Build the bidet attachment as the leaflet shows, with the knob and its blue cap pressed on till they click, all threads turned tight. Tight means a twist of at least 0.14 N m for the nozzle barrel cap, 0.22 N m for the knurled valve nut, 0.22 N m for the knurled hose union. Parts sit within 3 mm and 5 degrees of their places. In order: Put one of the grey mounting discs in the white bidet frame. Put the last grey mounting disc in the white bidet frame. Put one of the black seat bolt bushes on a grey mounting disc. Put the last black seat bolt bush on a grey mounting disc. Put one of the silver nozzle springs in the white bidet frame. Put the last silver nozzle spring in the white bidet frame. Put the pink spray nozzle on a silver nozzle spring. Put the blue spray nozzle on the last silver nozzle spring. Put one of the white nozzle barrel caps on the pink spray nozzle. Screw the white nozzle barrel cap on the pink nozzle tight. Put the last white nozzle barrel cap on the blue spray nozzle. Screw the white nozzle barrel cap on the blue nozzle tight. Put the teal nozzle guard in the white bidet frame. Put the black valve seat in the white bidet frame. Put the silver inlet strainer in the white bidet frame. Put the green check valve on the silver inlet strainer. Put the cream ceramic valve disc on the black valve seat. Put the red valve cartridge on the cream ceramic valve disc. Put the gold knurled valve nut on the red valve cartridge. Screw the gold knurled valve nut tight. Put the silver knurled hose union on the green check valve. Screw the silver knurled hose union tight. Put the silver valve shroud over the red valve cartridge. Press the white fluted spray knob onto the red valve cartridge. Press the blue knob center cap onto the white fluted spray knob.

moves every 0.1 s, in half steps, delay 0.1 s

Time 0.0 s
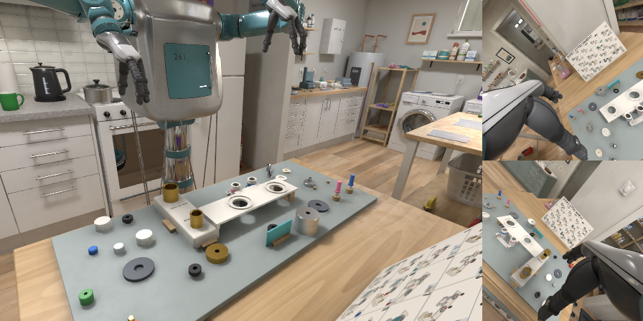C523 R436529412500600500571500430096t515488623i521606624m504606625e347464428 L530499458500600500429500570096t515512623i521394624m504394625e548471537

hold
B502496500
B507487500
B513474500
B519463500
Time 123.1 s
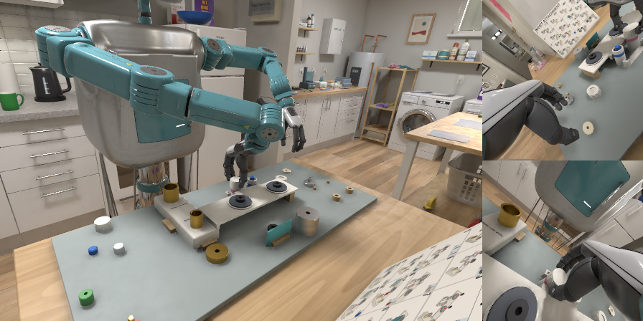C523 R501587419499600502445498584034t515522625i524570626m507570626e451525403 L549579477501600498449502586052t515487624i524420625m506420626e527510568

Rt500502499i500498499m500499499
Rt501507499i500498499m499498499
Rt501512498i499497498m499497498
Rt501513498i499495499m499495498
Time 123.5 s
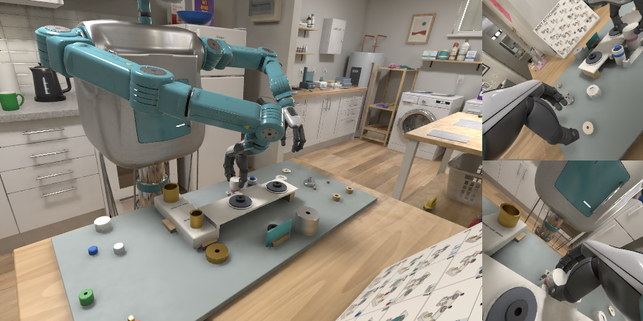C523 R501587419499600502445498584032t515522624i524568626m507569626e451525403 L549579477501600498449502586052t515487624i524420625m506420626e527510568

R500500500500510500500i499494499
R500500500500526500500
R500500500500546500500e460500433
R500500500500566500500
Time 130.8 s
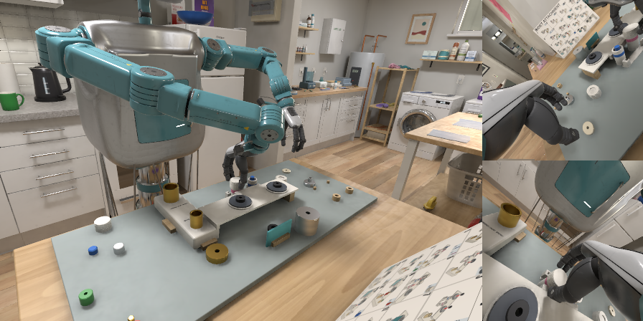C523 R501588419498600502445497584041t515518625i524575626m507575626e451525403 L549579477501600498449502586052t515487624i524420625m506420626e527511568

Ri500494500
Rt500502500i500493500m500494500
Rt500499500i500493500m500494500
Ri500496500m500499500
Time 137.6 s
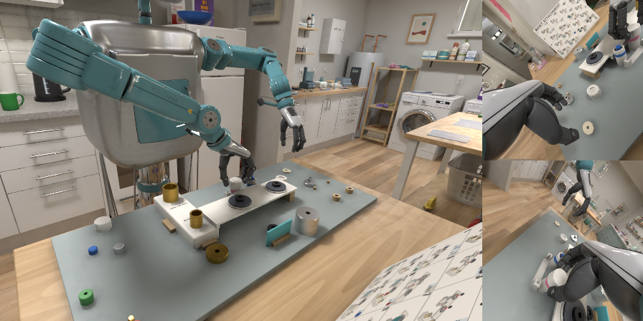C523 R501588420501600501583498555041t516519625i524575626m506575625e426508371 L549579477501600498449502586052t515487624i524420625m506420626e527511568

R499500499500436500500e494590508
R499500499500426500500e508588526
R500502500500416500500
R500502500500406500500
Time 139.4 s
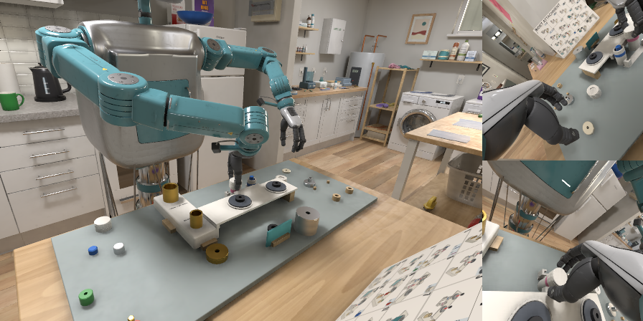C523 R501588419499600502483498598041t516519625i524575626m506575625e441528388 L549579477501600498449502586052t515487624i524420625m506420626e527511568

Rt500505499i499493499m500496500
hold
Rt500505500m500495501
Rt499503500i500501500m500496500
Rt499498500i500501500m500495500
Rt500503499i500498500m500498499
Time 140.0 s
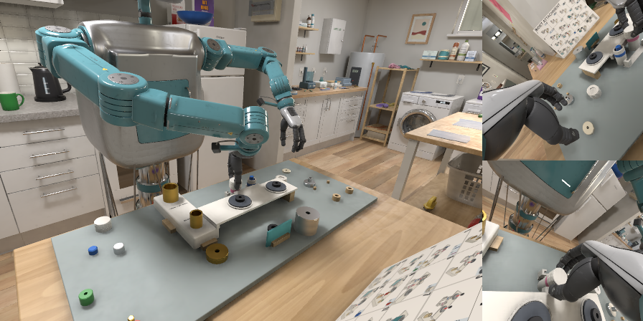C523 R501588419499600502483498598033t515522624i524571625m506570626e441528388 L549579477501600498449502586052t515487624i524420625m506420626e527511568

Rt501512498i499494499m500494498
Rt501514498i499493499
R500500500500508500500t501511498i499495499
R500500500500520500500t501512497i499494498m499493497
R500500500500540500500t501515496i499492498m499492497e465498461
R500500500500562500500
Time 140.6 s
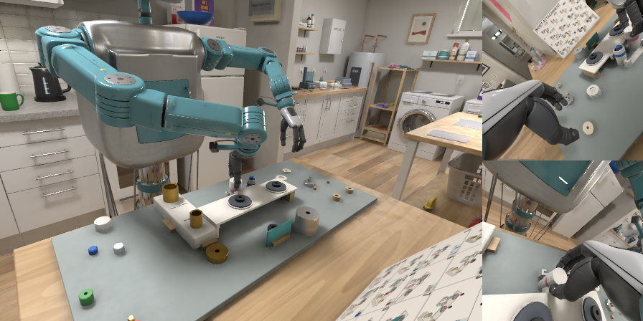C523 R501588419499600502490498599030t515524624i523569625m506569625e439528386 L549579477501600498449502586052t515487624i524420625m506420626e527511568

R500500500500578500500t501516496m500491497
R500500500500588500500t501518495i499490498m500490497
R500500500501588499500t501521494i499489497m500489496e448472453
R500500500501580499500t502522493i499488497m500488496
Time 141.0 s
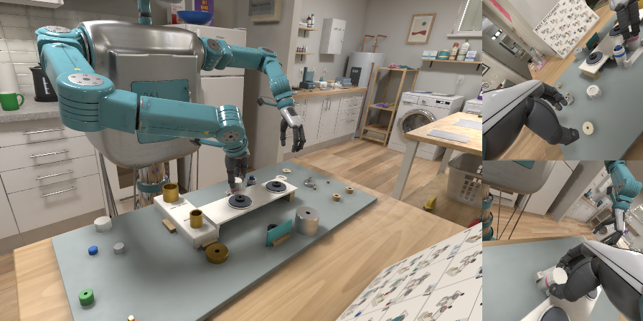C523 R501588419500600501543499590029t515524624i524569625m506568625e427527375 L549579477501600498449502586052t515487624i524420625m506420626e527511568

R500500500501572499500e479468478
R500500500501568499500e483490488
R501500501500568500500
R501500501500570500500
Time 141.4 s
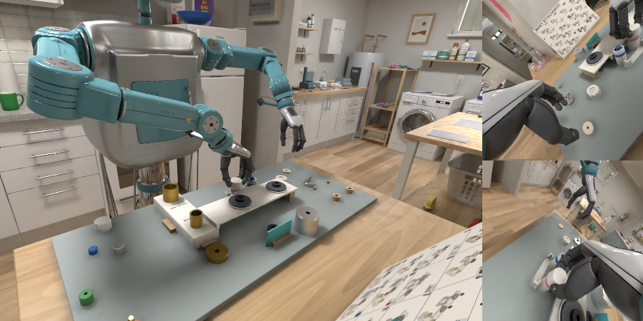C523 R501588419502600501581498559028t515525624i524568625m506568625e421521369 L549579477501600498449502586052t515487624i524420625m506420626e527510568

R501500501501572499500
R503500500501570499500
R503498500500564500500
R503498500500558500500
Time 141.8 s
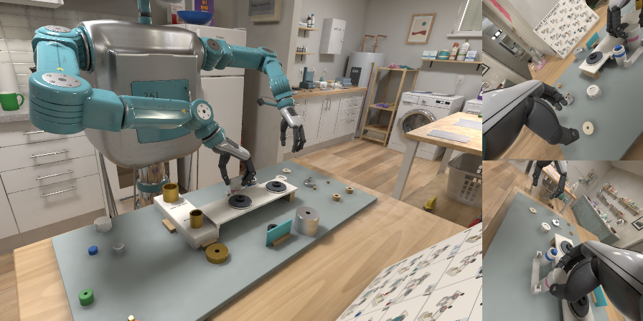C523 R501588419502600501600498505028t515524624i524568625m507568625e420528371 L549579477501600498449502586052t515487624i524420625m506420626e527510568

R503500500500554500500e527522524
R501500501499552501500
R500500500499552501500
R500500500499552501500
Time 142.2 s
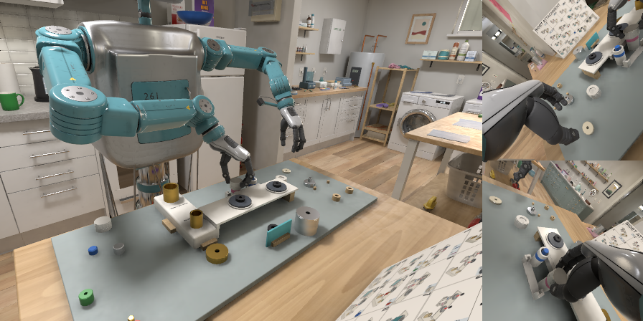C523 R501588419503600500594497465028t515524624i524568625m507568625e425534376 L549579477501600498449502586052t515487624i524420625m506420626e527511568

R500500500499550501500
R500500500499550501500
R500500500500550500500t505523494e531512537
R500500500500538500500
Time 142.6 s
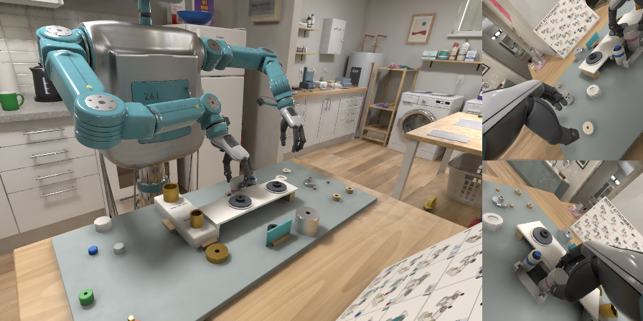C523 R501588419502600499574498433029t513524624i525568625m507568625e431539383 L549579477501600498449502586052t515487624i524420625m506420626e527511568

R500500500500498500500
Rt508523494i498490498
hold
hold
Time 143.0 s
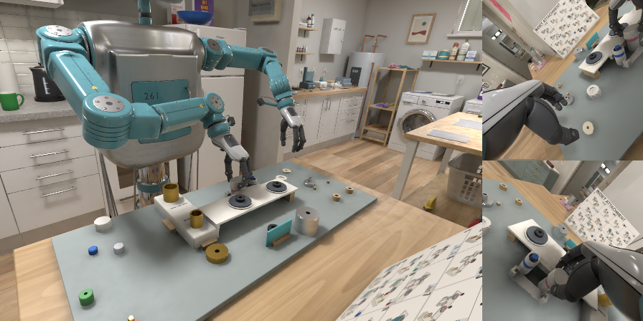C523 R501588419502600499568498427029t513524624i525568625m507568625e432539385 L549579477501600498449502586052t515487624i524420625m506420626e527511568

hold
R500500500500516500500
R500500500500530500500t507523493i498489497
R499500501500524500500
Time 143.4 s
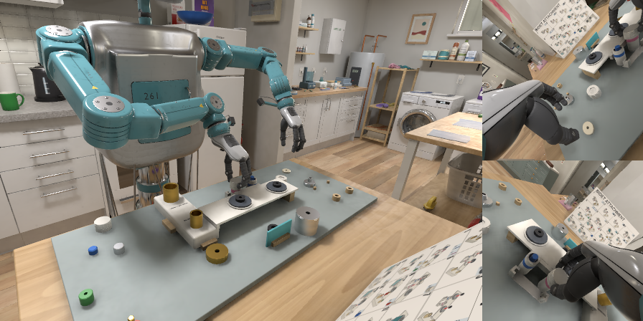C523 R501588419502600499565498424029t513524624i524568625m507568625e433539386 L549579477501600498449502586052t515487624i524420625m506420626e527511568

Rt509524493
hold
hold
Rt507518496i498492498m499491497
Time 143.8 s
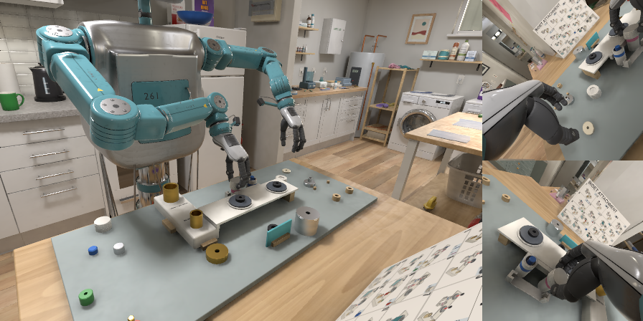C523 R501588419502600499557498418029t513524624i524568625m507569625e434541388 L549579477501600498449502586052t515487624i524420625m506420626e527511568

Rt502506499i499497499m500497499
Rt500499500i500501500m500501500
Rt500499500i500501500m500501500
Rt500498500i500501500m500501500
Rt501498500i500502500m500502500
Rt501495500i500505500m500505500
Rt502496500i499505500
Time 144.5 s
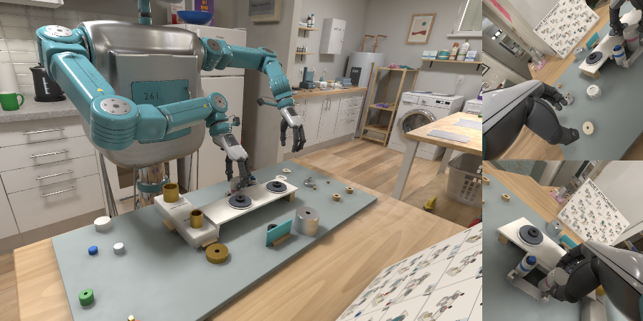C523 R501588419502600499557498418035t513522624i525571626m507572626e435541388 L549579477501600498449502586052t515487624i524420625m506420626e527511568

Rm499502500
Ri500501500
hold
Rt501500501i500499500
hold
Rt501501500
hold
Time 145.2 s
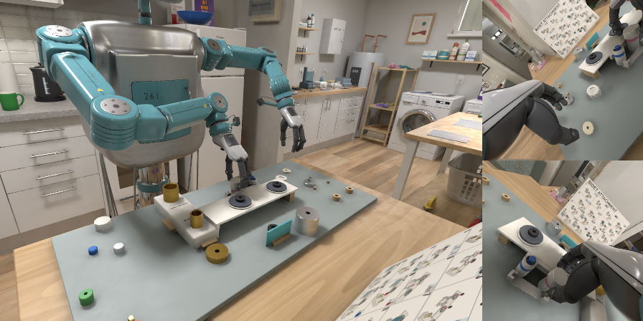C523 R501588419502600499557498418041t515518625i524575626m506575626e435541388 L549579477501600498449502586052t515487624i524420625m506420626e527511568

Rt500499500i500502500m500502500
R501496499t500496500i500504500m500503500
R501490499
R500478500
R496470499500498500500
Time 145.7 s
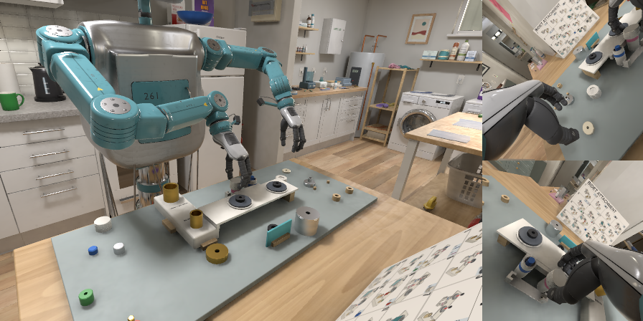C523 R501587419502600499557498418046t515516625i524578626m506577626e435540388 L549579477501600498449502586052t515487624i524420625m506420626e527511568

R478468491500490500500
R455472480500478500500
R435480468500470500500e437480433
R423488463499466501500e419478428
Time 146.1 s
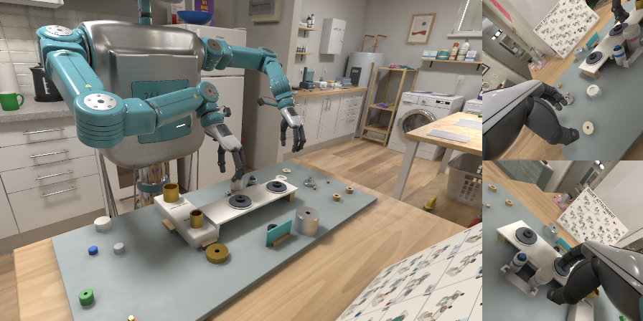C523 R495580416503600499566497425048t515515624i524578626m506578626e431538382 L549579477501600498449502586052t515487624i524420625m506420626e527511568

R419494462500464503500e403480432
R419498462501462501500e391478439
R419502462501462501500e382478447
R419502462500464500500e375472457
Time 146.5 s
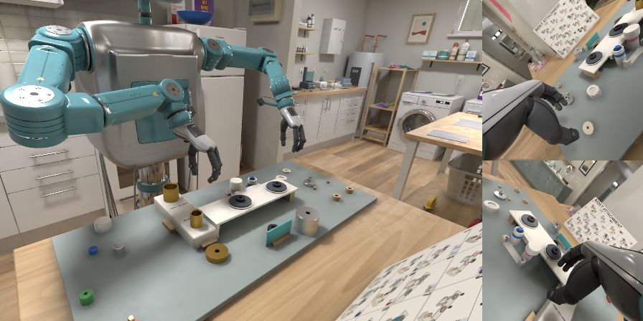C523 R479579409503600499582497443048t515515624i524578626m506578626e410533368 L549579477501600498449502586052t515487624i524420625m506420626e527511568

R419504462500464500500e369466468
R419506462500464503500
R419506462500464503500
R419508462501462501500
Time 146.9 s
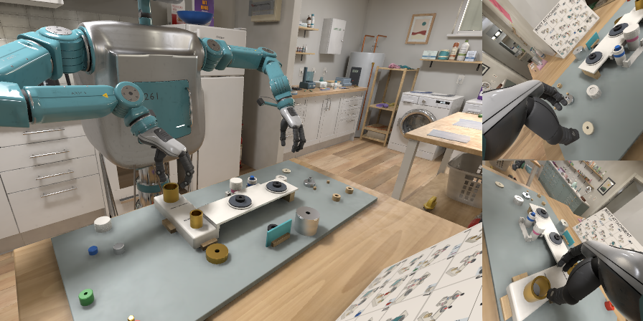C523 R461580401503600499595497468048t515515624i524578626m506578626e382526361 L549579477501600498449502586052t515487624i524420625m506420626e527511568

R417512463501462501500
R417514463500464500500
R419516462500464500500
R421518462500462500500
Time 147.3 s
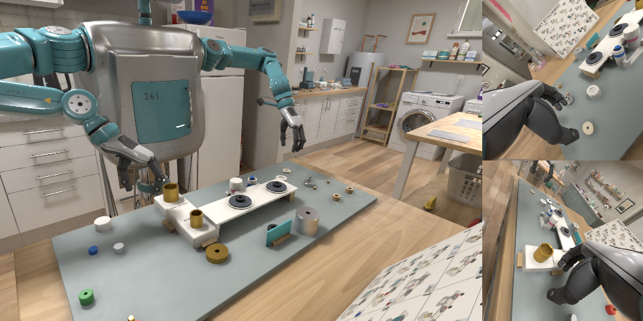C523 R441583393502600500600498499048t515515624i524578626m506578626e353517366 L549579477501600498449502586052t515487624i524420625m506420626e527511568

R426524464500462500500
R430530465500464500500
R444534474500470500500
R461536482500476500500
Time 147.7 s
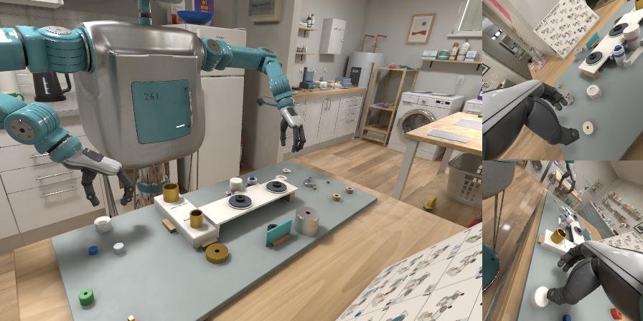C523 R425588385503600501597497525048t515515624i524578626m506578626e337511376 L549579477501600498449502586052t515487624i524420625m506420626e527511568

R479530490499484501500
R493522496499492501500
R499512501
hold
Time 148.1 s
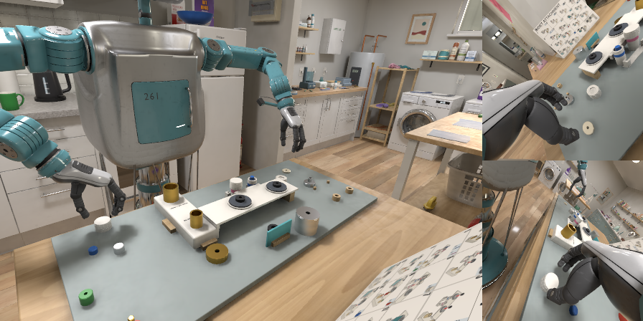C523 R421594383503600500594497534048t515515624i524578626m506578626e336511376 L549579477501600498449502586052t515487624i524420625m506420626e527511568

hold
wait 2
R500508500500498500500
R500518500
R499522499
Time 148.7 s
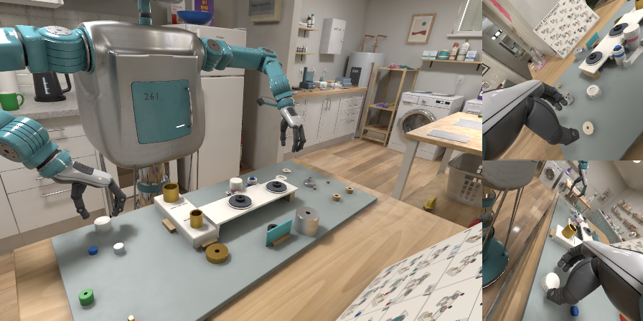C523 R421594383502600500594498534048t515515624i524578626m506578626e336512376 L549579477501600498449502586052t515487624i524420625m506420626e527511568

R500520500
R500518500
R500514500
R500508500
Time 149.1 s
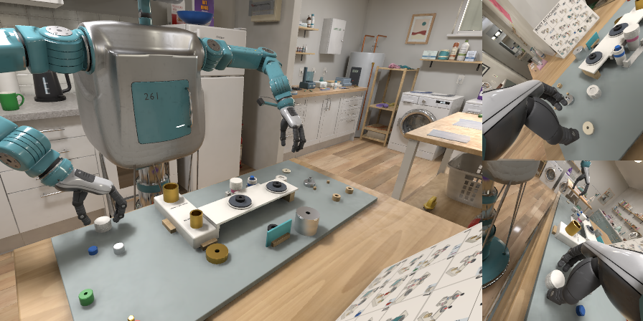C523 R421599383502600501594498535048t515515624i524578626m506578626e338513375 L549579477501600498449502586052t515487624i524420625m506420626e527511568

R500506500
hold
hold
hold
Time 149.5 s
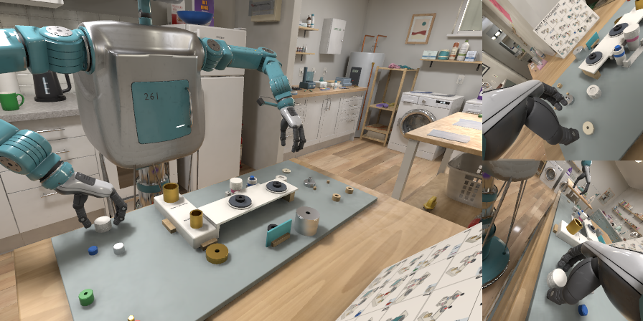C523 R421601383502600501594498535048t515515624i524578626m506578626e339514374 L549579477501600498449502586052t515487624i524420625m506420626e527511568

Rt500506500i500495500m500494500
hold
Rt500506500i500495500m500494500
Rt500505500i500494500m500494500
Rt500504500i500494500m500494500
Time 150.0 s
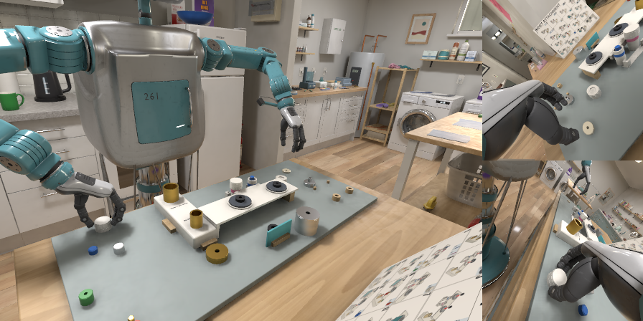C523 R421601383502600501594498535037t515520625i524574626m506572626e339514374 L549579477501600498449502586052t515487624i524420625m506420626e527511568

Rt500504500i500494500m500494500
Rt500499500i500494500m500499499
Rt500504499i500499499m500497498
Rt501509498i499498499m500496498
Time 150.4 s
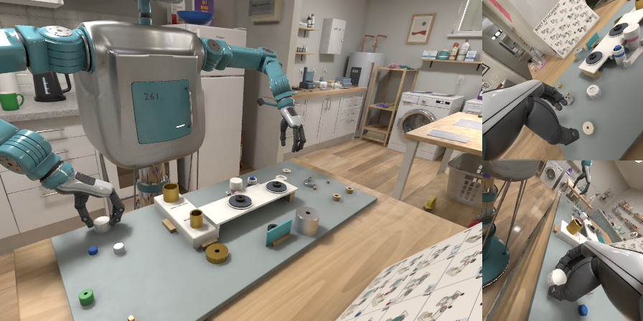C523 R421600383502600500594498535032t515521625i524567626m506568626e339514374 L549579477501600498449502586052t515487624i524420625m506420626e527511568

Rt501512498i499498499m500495499
R500492500t501509498m500496499
R500478500
R508462506500496500500
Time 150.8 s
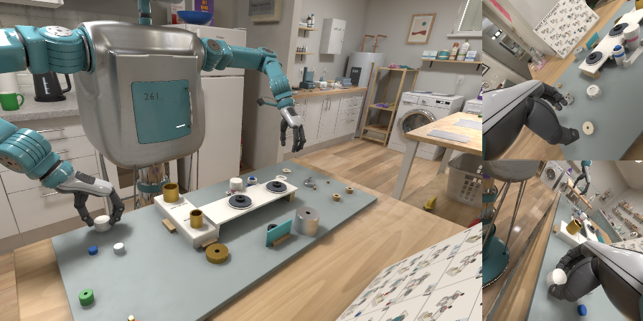C523 R421599383502600500594498535030t515523624i524569625m506568626e339513374 L549579477501600498449502586052t515487624i524420625m506420626e527511568

R522446512500492500500t500507499
R544440522501488501500
R567442532503484500500
R583450539501482499500e571508456
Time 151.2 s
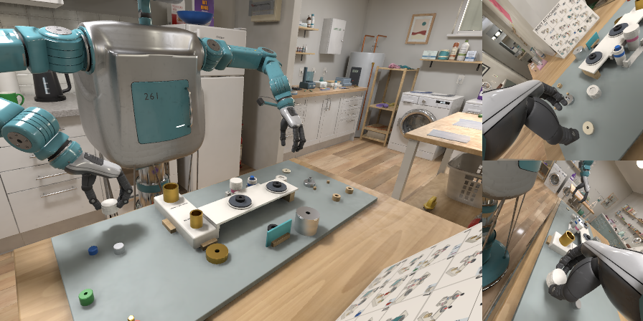C523 R428588387502600501591498541031t515523624i524568625m506568626e339512374 L549579477501600498449502586052t515487624i524420625m506420626e527511568

R588458545500482500500e588502450
R593468547500484500500
R595476550500484500500
R595480550501484499500
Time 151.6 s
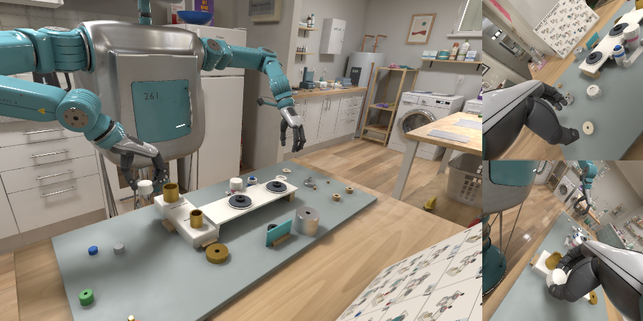C523 R448580396501600502585498553031t515523624i524568625m506568626e358514364 L549579477501600499449502586052t515487624i524420625m506420626e527511568

R595482550500484497500
R597486548499482499500t499508498
R597490548500482500500t499510498i500496499m500495498e620502500
R598492550501484499500t500511498i500495499e617500512
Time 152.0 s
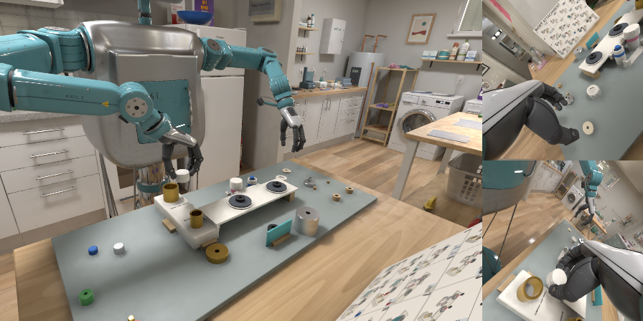C523 R469576407501600502577498564030t515523624i524568625m506568626e384516359 L549579477501600499449502586052t515487624i524420625m506420626e527511568

R595496550500484497500m500494498
R595498550499484499500
R595502550500484500500
R598506550501484499500
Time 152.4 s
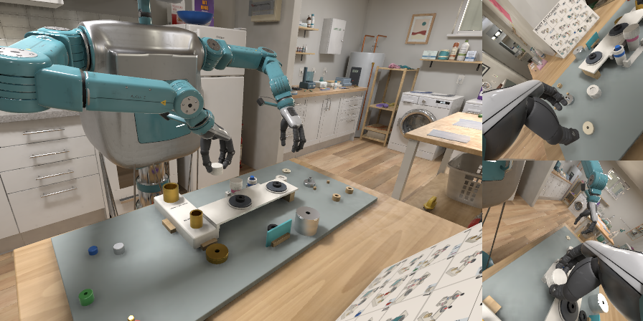C523 R490575418501600502569498573030t515523624i524568625m507568625e409517363 L549579477501600499449502586052t515487624i524420625m506420626e527511568

R597510548500482497500e600516560
R584516544500484497500e583514559
R567522535500488497500
R544524522499492499500
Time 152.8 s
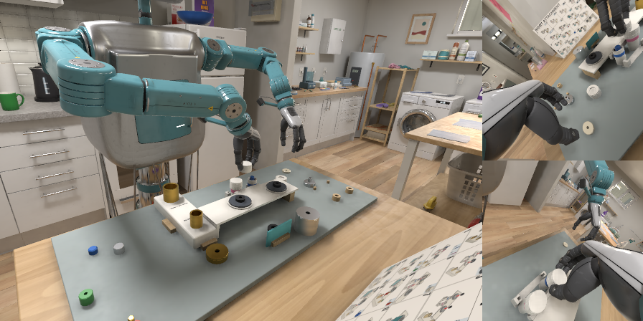C523 R509578428501600503559497581030t515523624i524568625m507568625e431521376 L549579477501600499449502586052t515487624i524420625m506420626e527511568

R521520507
R506514500
hold
hold
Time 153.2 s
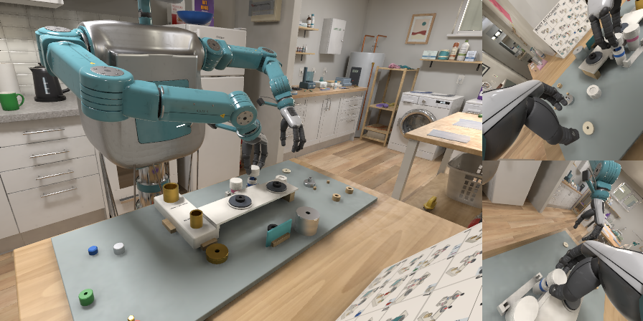C523 R514582430501600502557498582030t515523624i524568625m507568625e436524382 L549579477501600498449502586052t515487624i524420625m506420626e527511568

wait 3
R500500500
hold
hold
R500502500
R499504501
R499508501
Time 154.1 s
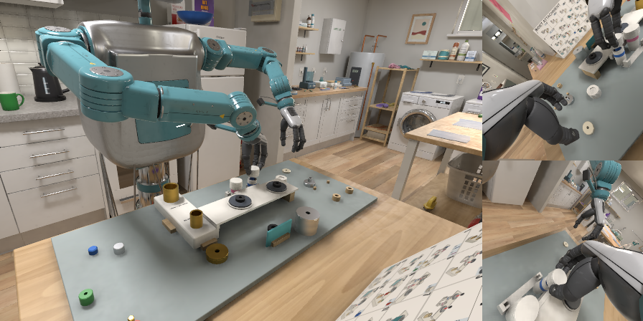C523 R514582430501600502557498582030t515523624i524568625m507568625e436524381 L549579477501600498449502586052t515487624i524420625m506420626e527511568

R499510501
R500512500t502511498i499495499
R500510500
R500508500
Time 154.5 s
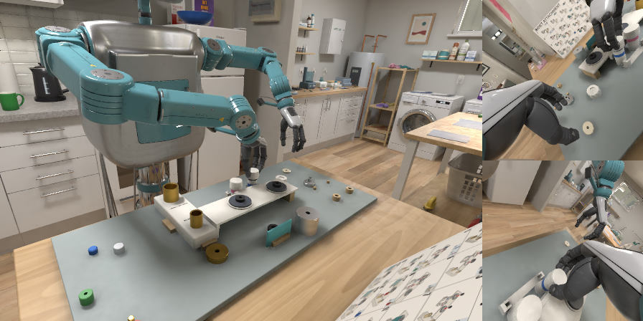C523 R514584430501600502557498582030t515523624i524568625m507568625e436525382 L549579477501600498449502586052t515487624i524420625m506420626e527511568

R500506500
R500506500t500507499i499497499m500496499
R500506500
R500504500
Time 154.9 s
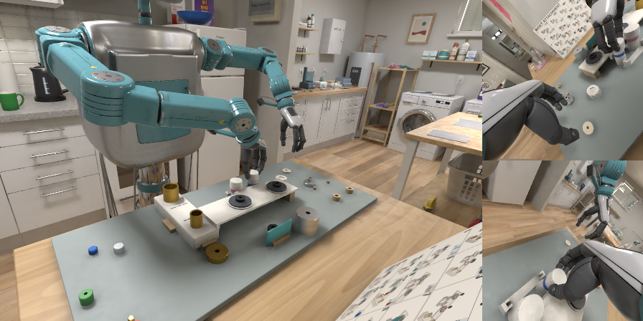C523 R514586430501600502557498582030t516523624i524568625m507568625e436526382 L549579477501600498449502586052t515487624i524420625m506420626e527511568

R500504500
hold
R500498500
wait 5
R500500500500514500500t500509498
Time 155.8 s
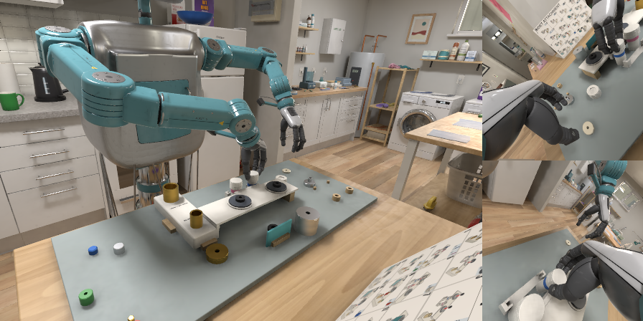C523 R514586430501600502557498582030t516523624i524568625m507568626e436527382 L549579477501600498449502586052t515487624i524420625m506420626e527511568

R500500500500530500500
R500500500500548500500
R499500501500562500500e480502483
R499500501501574501500t500509498i499495499e475544494
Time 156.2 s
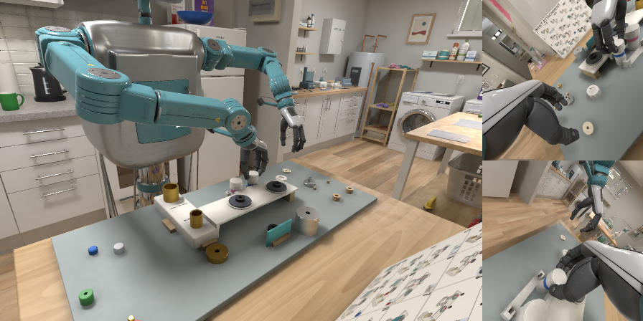C523 R514586430501600502569498572030t515523624i524569625m507568626e434524380 L549579477501600498449502586052t515487624i524420625m506420626e527511568

R500500500501582501500t501510498m500494498e482560507
R501500499500588500500t502511498
R503500500499594499500
R503500500499596499500
